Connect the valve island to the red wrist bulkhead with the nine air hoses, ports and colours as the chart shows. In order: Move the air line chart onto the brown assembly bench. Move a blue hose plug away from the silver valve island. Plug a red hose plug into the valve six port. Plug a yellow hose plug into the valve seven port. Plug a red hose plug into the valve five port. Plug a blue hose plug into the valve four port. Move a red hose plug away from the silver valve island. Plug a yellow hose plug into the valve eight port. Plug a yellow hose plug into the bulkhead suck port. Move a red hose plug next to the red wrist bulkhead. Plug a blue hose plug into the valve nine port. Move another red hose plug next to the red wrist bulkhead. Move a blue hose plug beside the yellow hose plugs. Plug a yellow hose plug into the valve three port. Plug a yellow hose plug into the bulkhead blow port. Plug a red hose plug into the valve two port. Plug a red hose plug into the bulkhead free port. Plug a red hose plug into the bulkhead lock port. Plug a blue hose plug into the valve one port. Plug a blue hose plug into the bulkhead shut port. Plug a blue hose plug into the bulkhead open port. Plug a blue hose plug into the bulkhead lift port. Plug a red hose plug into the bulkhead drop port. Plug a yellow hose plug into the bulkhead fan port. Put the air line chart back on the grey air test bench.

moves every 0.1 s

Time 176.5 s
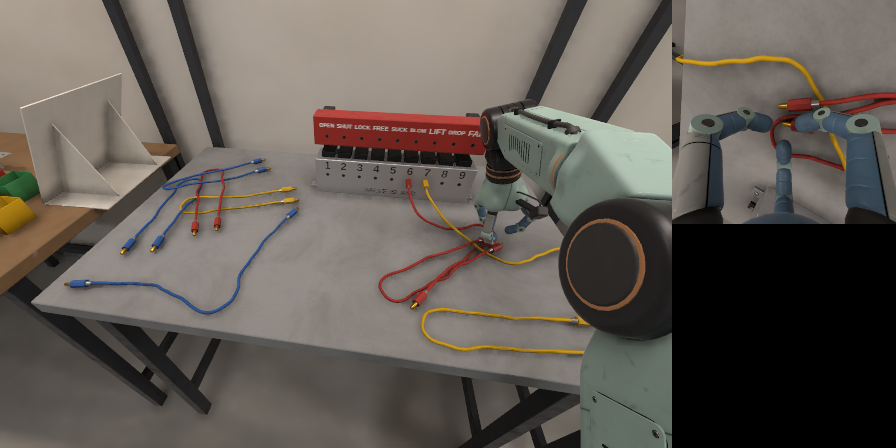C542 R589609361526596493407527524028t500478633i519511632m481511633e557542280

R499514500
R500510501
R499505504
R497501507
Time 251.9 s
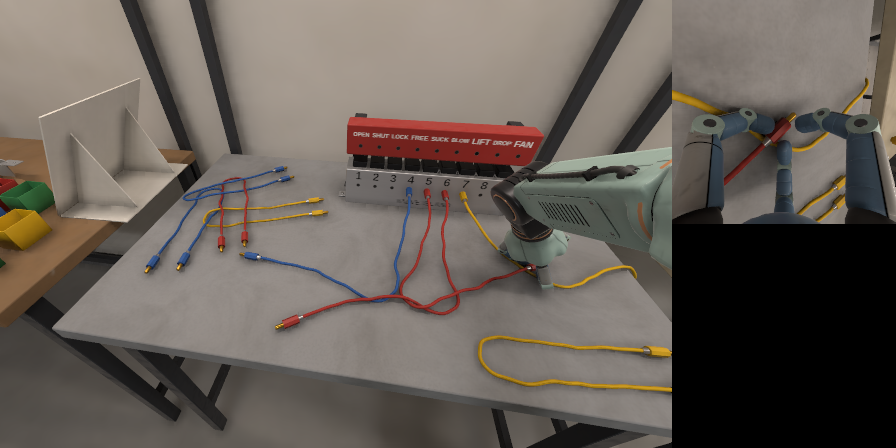C542 R603613341554583513566467432027t500480631i519511632m481511632e554523257

R501505500
Rt500497502
Rm500499500
hold
Rt500503501i496498500m504497500
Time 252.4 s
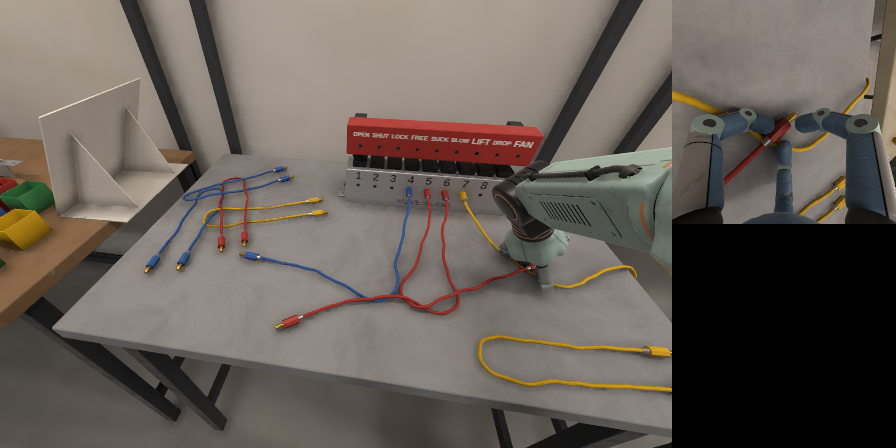C542 R603613341554583513566468432027t500480632i519511632m481511632e554523257

R501503500t500504501
R501502500t500504501i496498500
R501504499t500499500i499500500m500499500
R501505499t500507496i491494494m509495494
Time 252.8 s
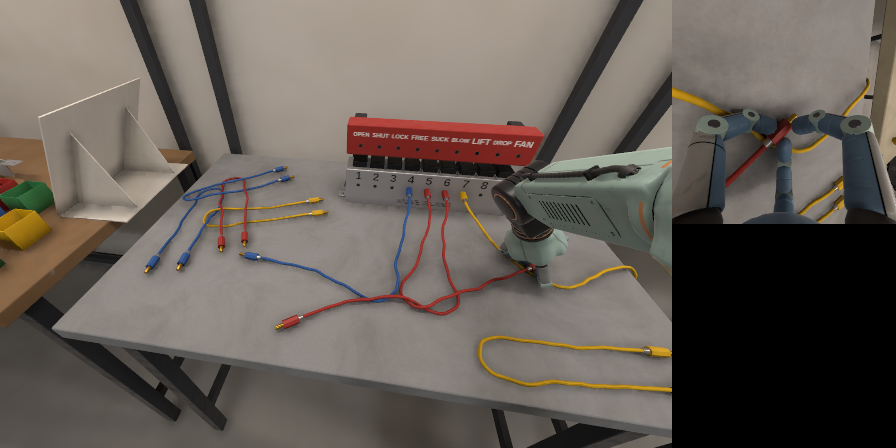C542 R603613341554583513566468432019t500482632i515509632m485509632e554523257

R501505499t500513491i483490486m517490486
Rt500516490i481489484m520488484
R502501498t500513493i490495494m514489489
R502497498t500512494i499500504m508489493
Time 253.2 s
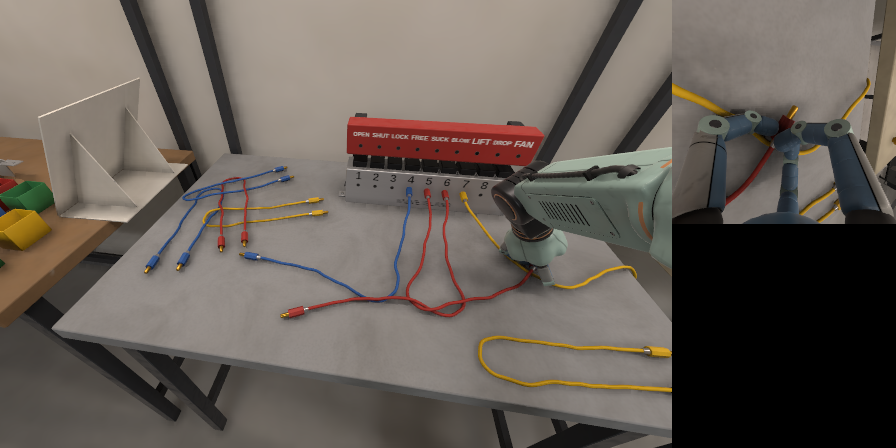C542 R603613341554583513566468432004t500485632i498499619m497512628e554523257

R501493499t500510496i505503509m502489497
R500488500t500508497i507504510m500490499
R500485500499500499500t500507497m499491499
R500484500t500506497i505503506m499491499
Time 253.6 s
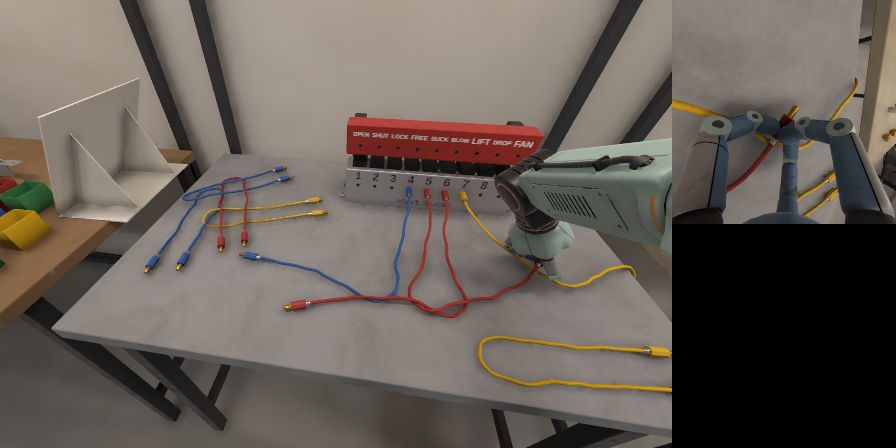C542 R604608341555583511566466433004t500486634i503501626m495512631e554522256

R500489500t500506497i504503505m499492499
Rt500505497i504503504m499492499
Ri504503504m499493499
Rt500505497m499493499
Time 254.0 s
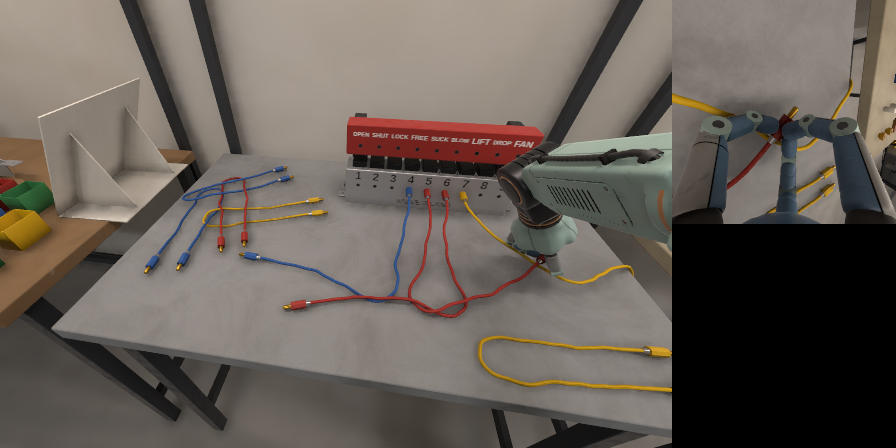C542 R604606341555583511566466433008t500485635i507504630m493511633e554522255

Rm499494499
hold
Rt500504497i501501501
Ri501501501
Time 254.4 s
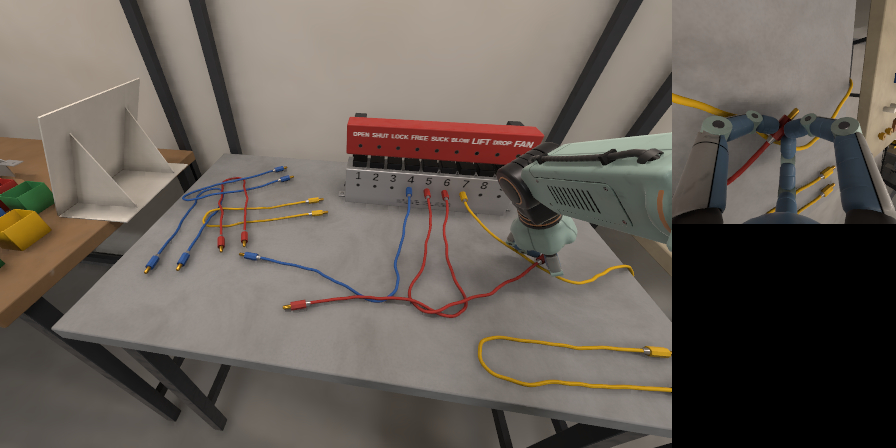C542 R604606341555583511566466433010t500485635i508505631m491511634e554522255

hold
Rt500504498
hold
Ri501500500m500495498
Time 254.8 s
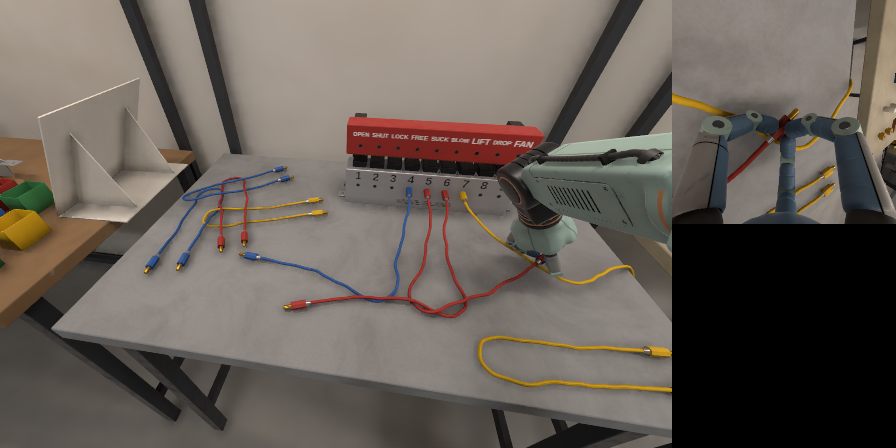C542 R604606341555583511566466433010t500485635i508505632m491511634e554522255

hold
hold
hold
hold
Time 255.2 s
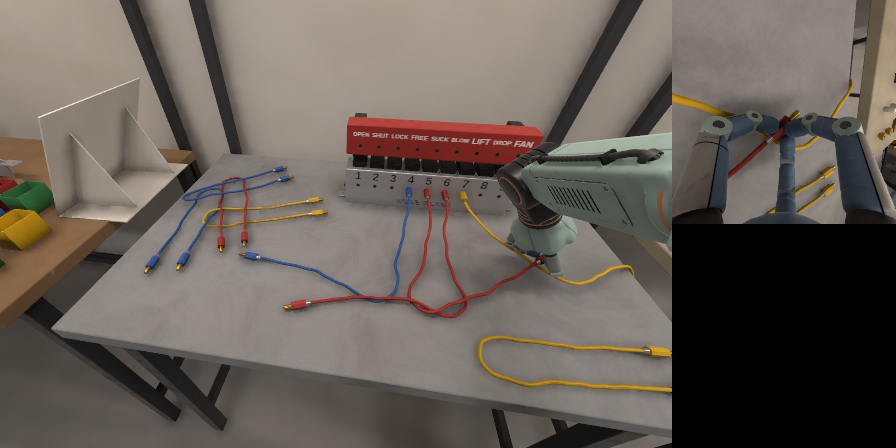C542 R604606341555583511566466433011t500485635i509505632m490511634e554522255

hold
hold
hold
hold
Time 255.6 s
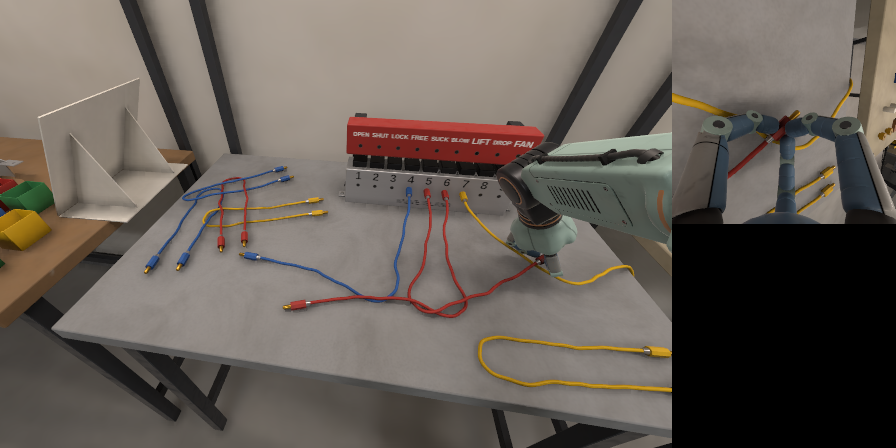C542 R604606341555583511566466433011t500485635i509505632m489511634e554522255

hold
R511501505501498500500t500505497i498499499m505494496
R523501511501496500500t500511492i491495493m513490489
R533501518501490500500t500518487i483490485m520485481
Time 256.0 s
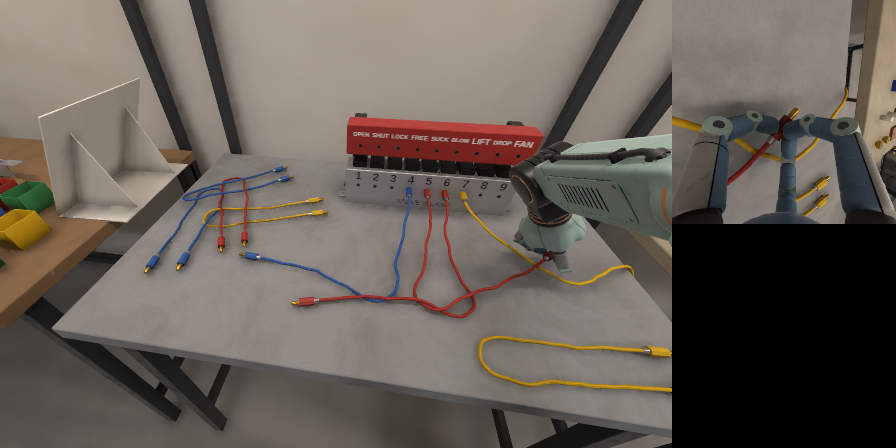C542 R610606344554583515569466436004t500487634i505502629m494510631e555523257

R537501523502482501500t500523481i480488479m523481474
R531500522502477501500t500518486i482491483m518484480
R522499518502475500500t500515489i481491482m517485481
R515499515502476500500t500501503i498501504m499495503
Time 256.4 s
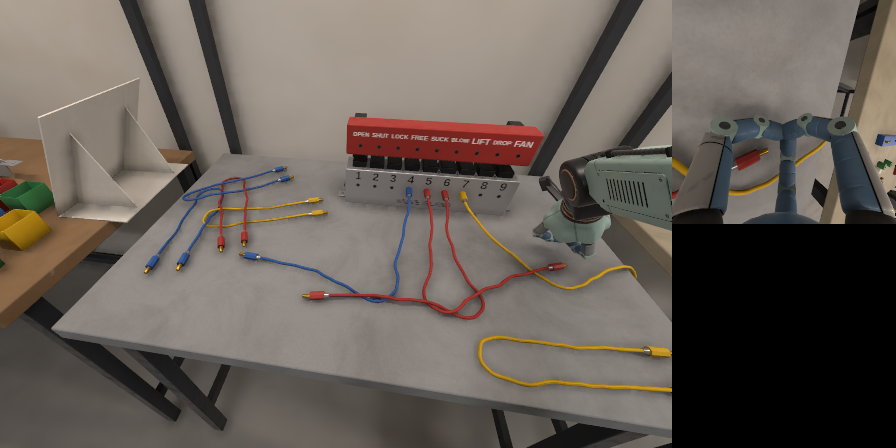C542 R622607354545583533587469462000t500493630i506501629m497507630e560525259

R513499513502478500500t500501503m499495503
R514500514502480501500t500502502
R513502514502482501500t500506496i492497495m507494494
R511506512502485501500t500504497i495499497m505496496
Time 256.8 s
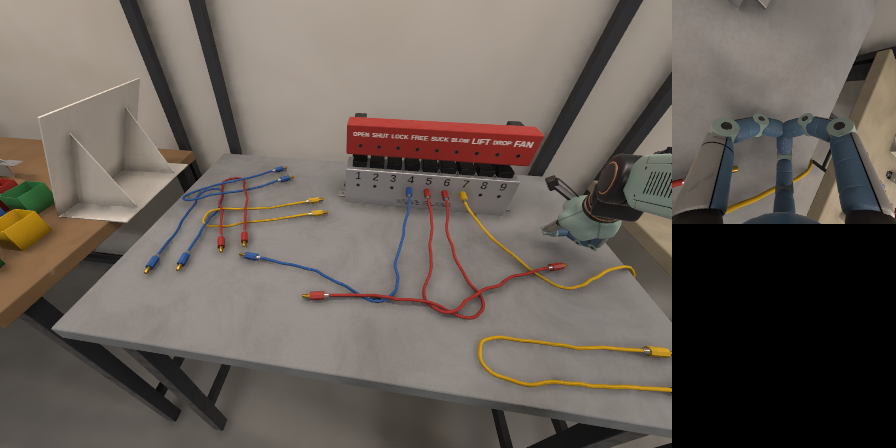C542 R627607360532583547595471488000t500492634i506502633m494504634e565527260

R506506506501491500500
Ri496499498
Rm504497497
R500500500i497499498
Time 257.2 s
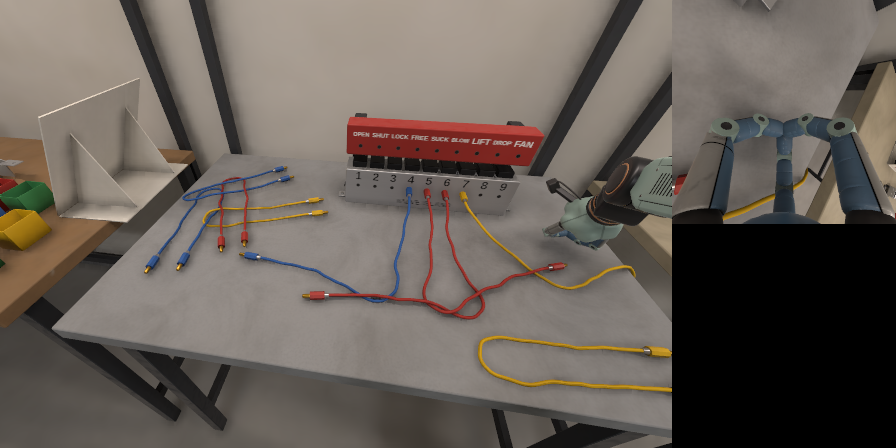C542 R628608361529582549595471492000t500492634i506503633m494504634e567528261

hold
Rm503497497
hold
Rt500503498
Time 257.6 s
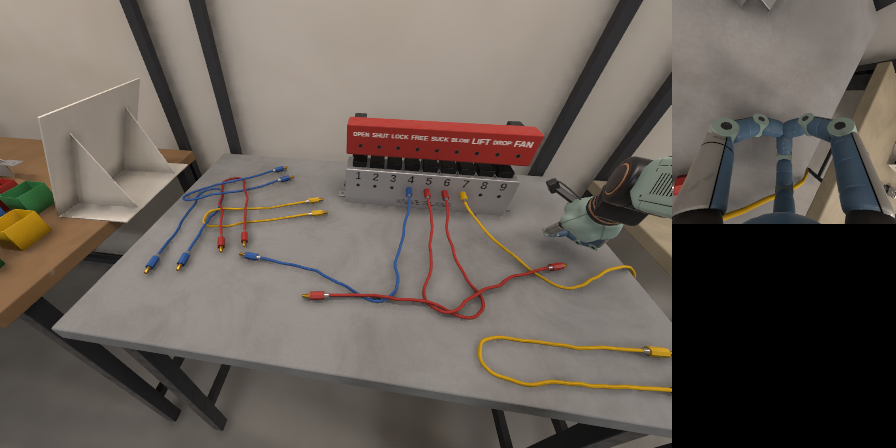C542 R628609361529582549595471492000t500492634i506503633m494504634e567528261

hold
Ri497498498
hold
hold
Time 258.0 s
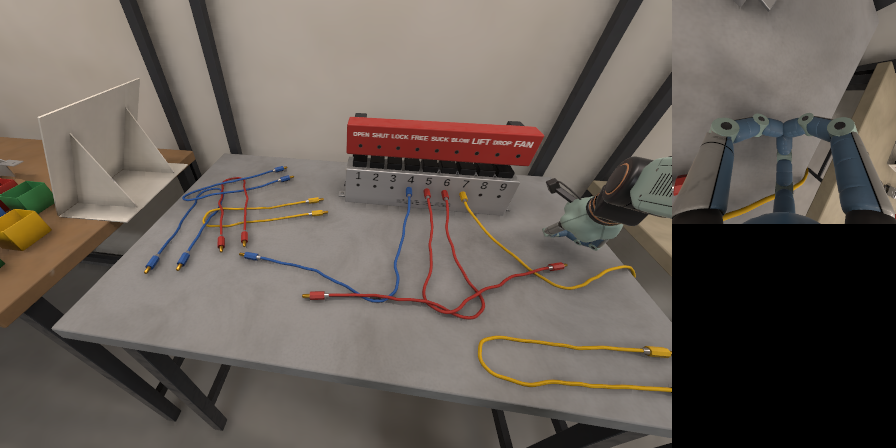C542 R628609361529582549595471492000t500492634i507502633m494504634e567528261

Ri497499498m503497497
hold
Rt500502498
Rt500502497
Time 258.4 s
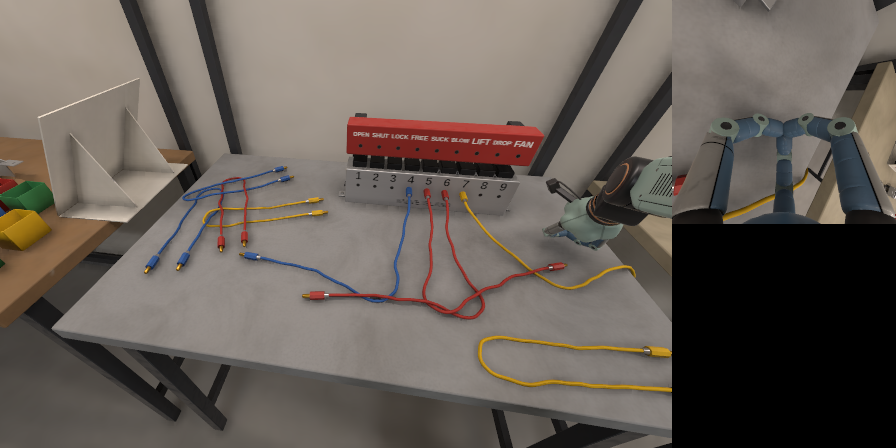C542 R628609361529582549595471492000t500492634i507503633m494504633e567528261

hold
Ri498499498m502497497
hold
R500498500
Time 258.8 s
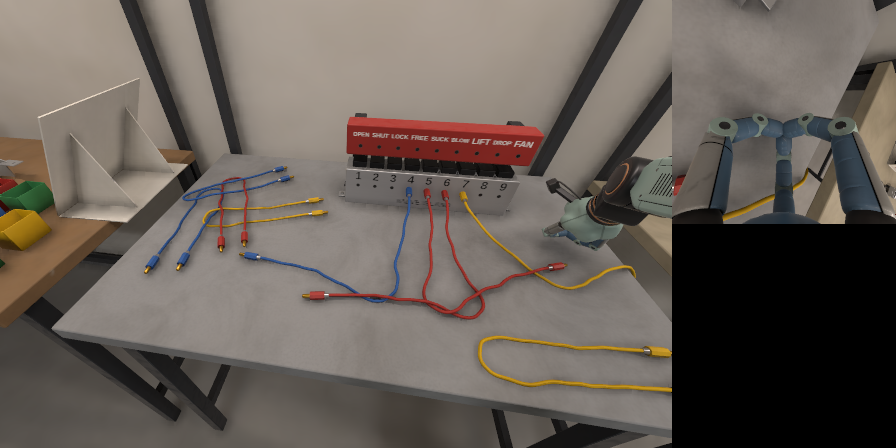C542 R628608361529582549595471492000t500491633i507502632m494503633e567528261

R501489498t500498499i502502500m498500499
R503481494500501500500t500491501i509506501m490504500
R511479480499504500500t500486502i514508501m486507500
R520483465499509500500t500488500i512507501m488507501
